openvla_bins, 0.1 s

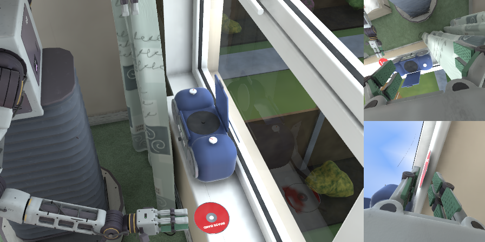R 1 327 1232, 100 -6 3, 2 71 71, 30. L -172 -367 1183, 0 71 70, -24 -68 69, 112. Camera 1101, -1 -71 -70

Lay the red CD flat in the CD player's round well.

133 127 128 128 128 128 52 128 128 128 128 128 128 255
